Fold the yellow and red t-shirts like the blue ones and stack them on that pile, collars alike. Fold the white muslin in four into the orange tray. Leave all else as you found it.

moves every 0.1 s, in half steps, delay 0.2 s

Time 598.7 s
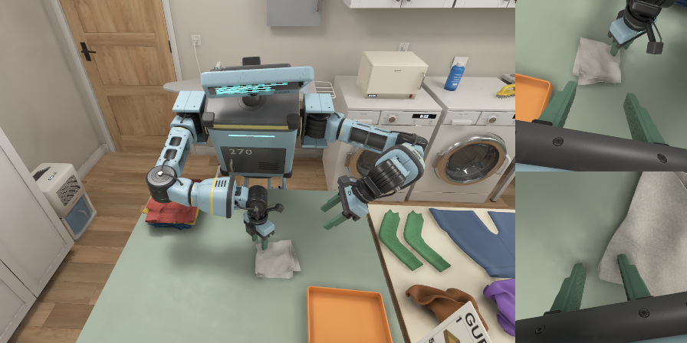C538 R497720418502600497565497424035e421658431 L546667401436577505508500600061e626645458

R504504495
R504506495500500500490
R505506494500500500490
R504506495500500500495
R505506494
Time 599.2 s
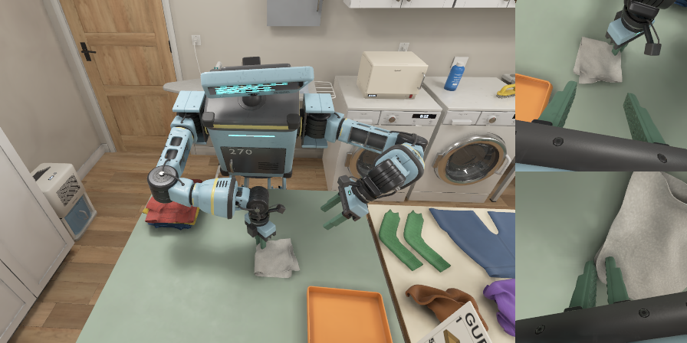C538 R499719416503600497565496424013e422658431 L546667401436577505508500600061e626645458

R505506494498498499500
R504506495498498499495
R502506497
hold
hold
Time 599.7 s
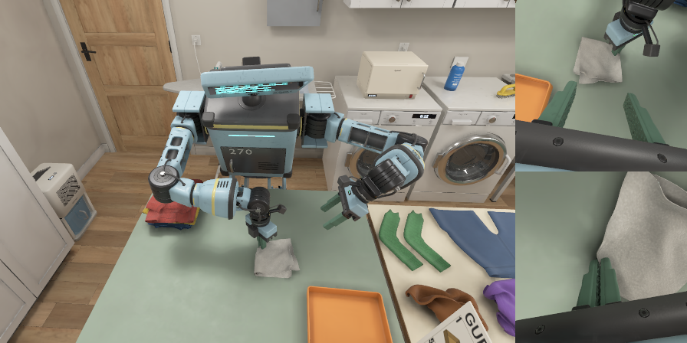C538 R500719415503600496565495424002e422658431 L546667401436577505508500600061e626645458

hold
R504492498
R506478495
R509466492 L500500500
R507460491
R507456491
R507456488e508470496
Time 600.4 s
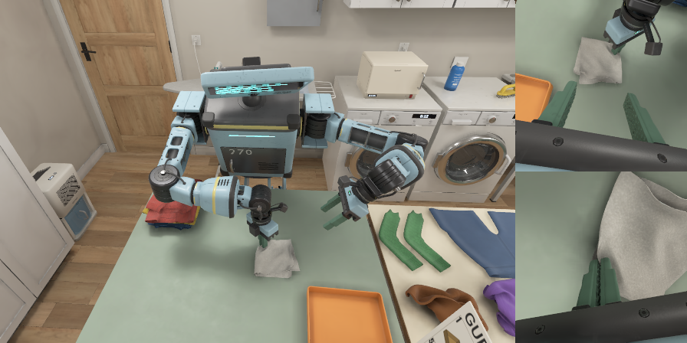C538 R501715414503600496565495424002e424656430 L546667400436577505508500600061e626645458

R505452484
R503448482
R502446484
R501446483500502500500
R500444480501508498500
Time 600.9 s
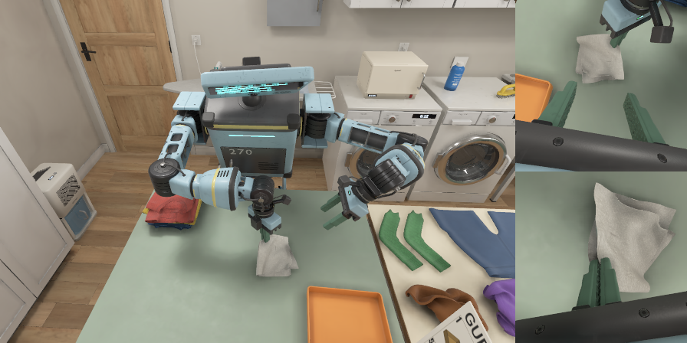C538 R502703410503600496565495424002e426649429 L546667401436577505508500600061e626645458

R499442479505516496500
R497442480508524493500
R496444482507530491500e494474501
R495444481509532489500e488472503
R493444479509532489500
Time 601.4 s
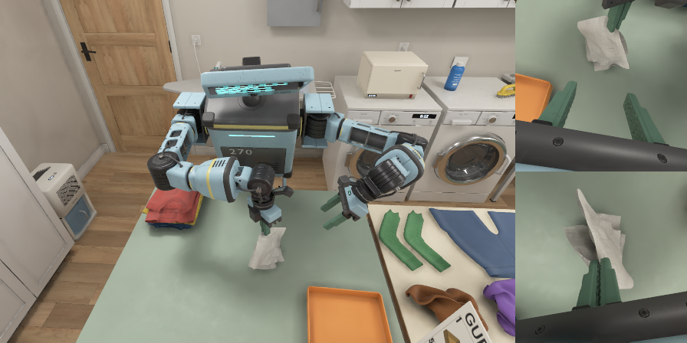C538 R503687406506600499557496418002e426642429 L546667401436577505508500600061e626645458

R493446482509530489500
R492450484506530489500
R491450485506532489500
R491452488504532488500
R491458488504532488500
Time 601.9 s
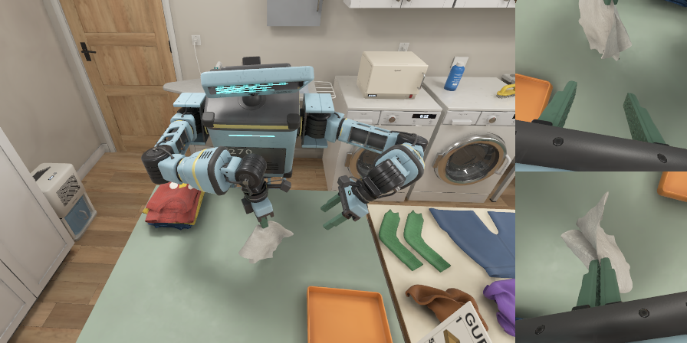C538 R501673401516599502530497405002e424636430 L546667401436577505508500600061e626645458

R492460491503532487500
R489466494503532487500
R490470497503528487500
R494484498502518491500
hold
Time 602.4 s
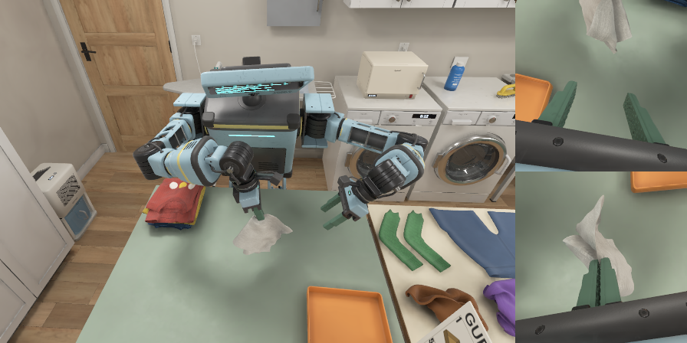C538 R499661398528596499500499400002e418633431 L546667401436577505508500600061e626645458

hold
R500500500
hold
hold
hold
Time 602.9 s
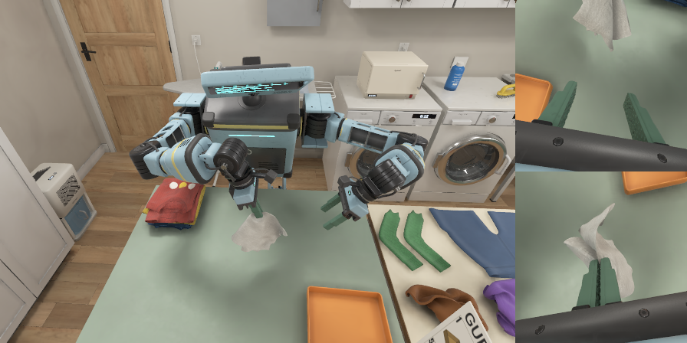C538 R498659398531595497492500400002e416633431 L546667401436577505508500600061e626645458

hold
hold
hold
hold
hold
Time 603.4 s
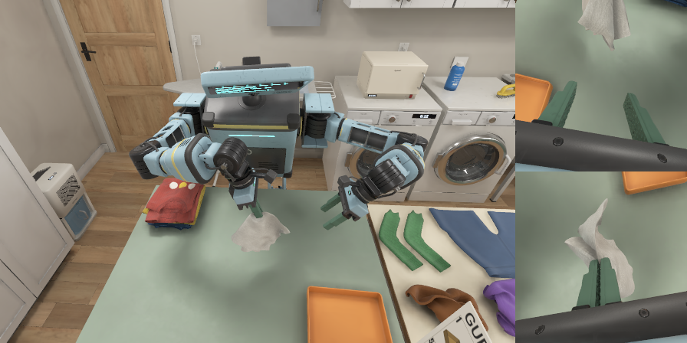C538 R498659398531595497493500400002e416633431 L546667401436577505508500600061e626645458

hold
hold
L485488503494492501504
L471476505487486500508
L465472509484482501500
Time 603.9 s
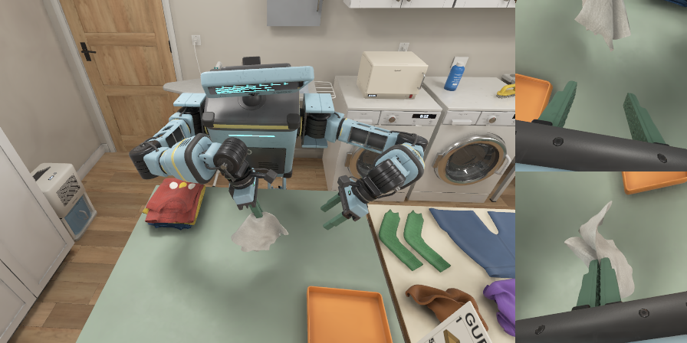C538 R498659398531595497493500400002e416633431 L546667401436577505508500600061e626645458

L465476509483480502505
L465478506483480502500
L465478506484482501504
L465480506484482501500
L464482507484482501500
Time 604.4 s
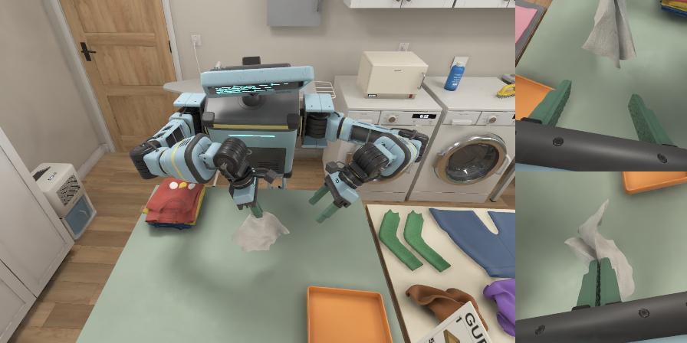C538 R498659398531595497493500400002e416633431 L537661402437576484491514599074e628643460

L464488507484482501500
L465494506484482501505
L465498506484482501500e491490485
Re500492500 L462498506484482501500e483486479
L462498506484482501500
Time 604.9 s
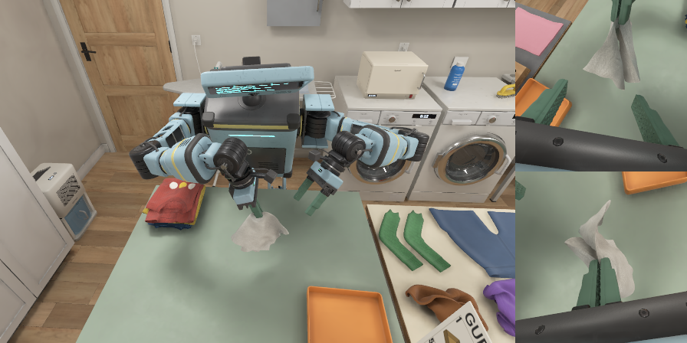C538 R498659398531595497493500400002e416633431 L528657404441572463475528593083e626641457

L462498506484482501500
L458510505484480501500
L454510505484482501503
L469508504492488501500
hold
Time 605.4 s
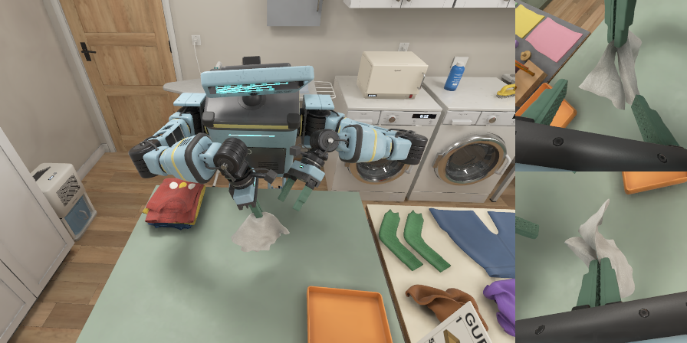C538 R498659398531595498493500400002e415632431 L517657405450565443459541582083e620638449

hold
hold
hold
L498500499
hold
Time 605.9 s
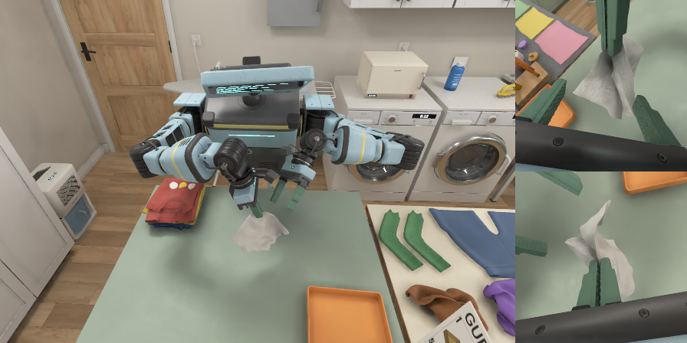C538 R498659398531595497493500400002e415632431 L513658406453562438455544578086e615639444

hold
hold
hold
hold
hold
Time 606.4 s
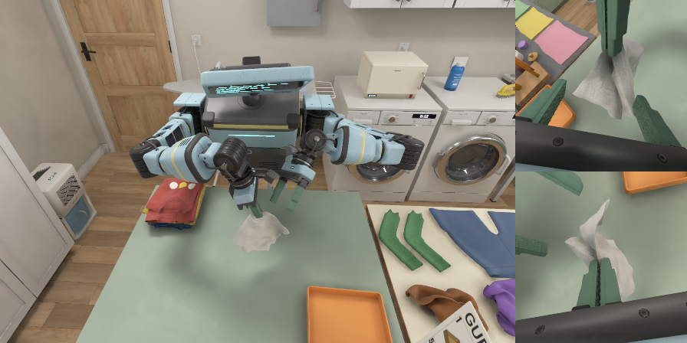C538 R498659398531595497493500400002e415632431 L513658406453562438455543578086e615639444

hold
hold
hold
hold
L492510497500500500509
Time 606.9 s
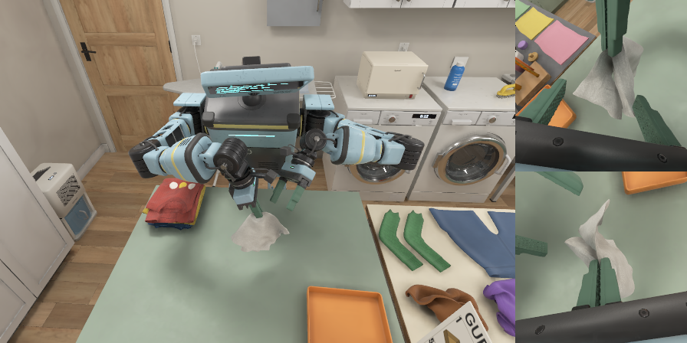C538 R498659398531595497493500400002e415632431 L513658406453562438455543578086e615639444

L483520492500500500510
L477528484
L476532476
L474534472e477514480
L476532472498500499494
L482522478
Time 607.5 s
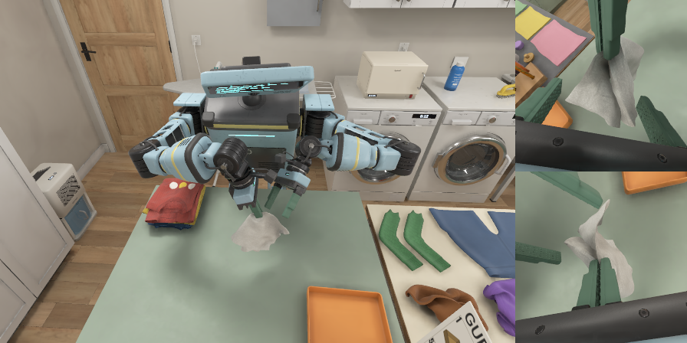C538 R498659398531595497493500400002e415632431 L509664402453563438455543578096e611642441

L488516486500500500480
L496506489
L501502493500500500478
L501498496
L502498497500500500490
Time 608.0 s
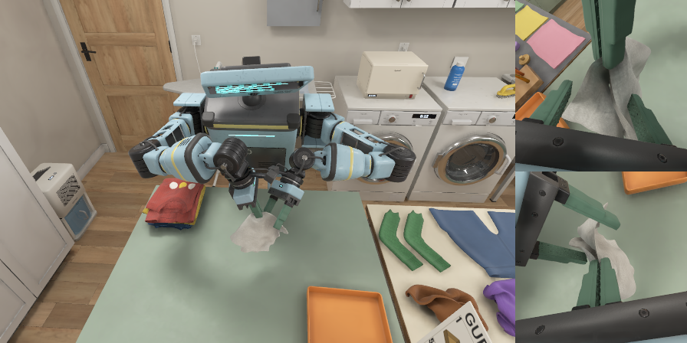C538 R498659398531595497493500400002e415632431 L505669397453562438455544578072e607644437

L502498497499500502484
hold
hold
hold
hold
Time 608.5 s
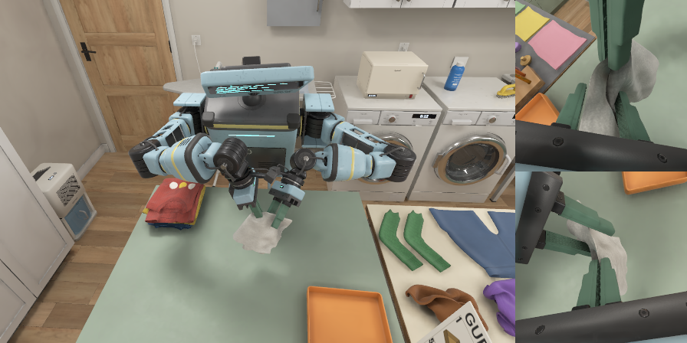C538 R498659398531595497493500400002e415632431 L505669396453562437455544578038e608645438

hold
hold
hold
hold
hold
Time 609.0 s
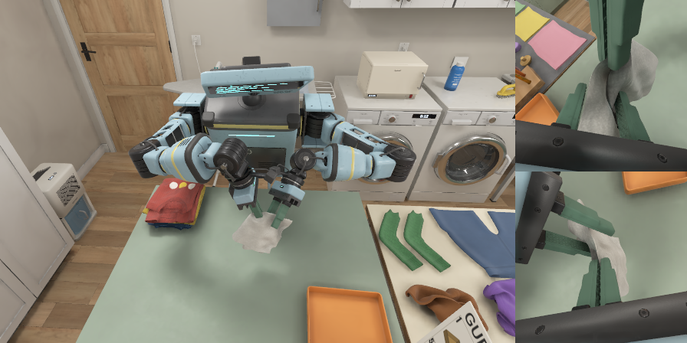C538 R498659398531595497493500400002e415632431 L505669396453562437455544578038e608645438

hold
L500500500500500500522
L499498507
L501496516500500500540
L503494520
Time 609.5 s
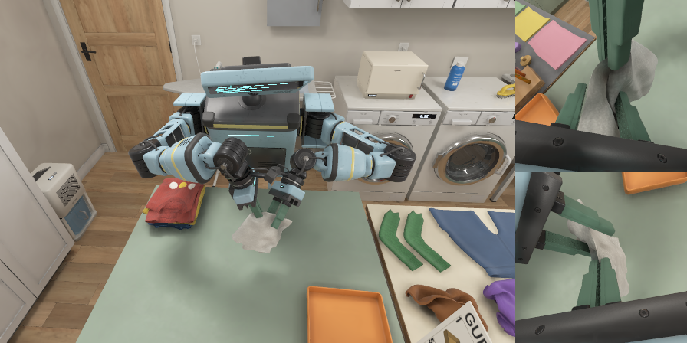C538 R498659398531595497493500400002e415632431 L505669396453562437455544578045e608645438

L504496521500500500535
L502496517
L500496513500500500511
L499498507
hold
